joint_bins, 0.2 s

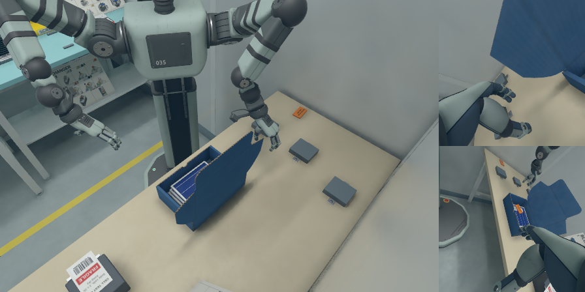R joints 169 43 -14 135 9 -22 -99, 336 -274 1000, -4 -14 -99, 35 93 -14, 81, tips 13 -31 89, 18 110 89, 3 111 91, -11 111 88. L joints 131 24 24 138 59 27 46, 391 285 934, -5 0 -100, -76 -64 4, 54, tips 13 -6 105, 20 -72 105, 5 -72 105, -8 -34 56. Torso joints 774. Base. Camera 1018 -18 1710, -63 14 -76, 20 98 2

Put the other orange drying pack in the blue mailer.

128 128 128 128 128 128 128 255 128 128 128 128 128 128 128 128 128 128 128 128 147 172 108 110 103 139 43 169 128 128 128 128 128 128 128 128 128 128 128 128 128 128 128 128
